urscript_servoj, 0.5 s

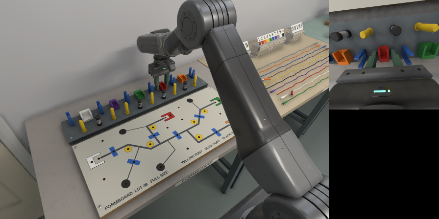R joints 4 65 47 0 68 -3, 739 -114 21, 0 0 -100, 1 100 0, 40. Torso joints 434. Base. Camera 100 306 591, 60 -41 -69, -55 -83 2
servoj([0.0707, 1.1282, 0.8228, -0.0040, 1.1891, -0.0594])
rq_move(162)
set_torso([0.434])
set_base([0.000, 0.000, 0.0000])

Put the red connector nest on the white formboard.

servoj([0.0702, 1.1208, 0.8210, -0.0039, 1.1984, -0.0596])
rq_move(255)
set_base([0.000, 0.000, 0.0001])
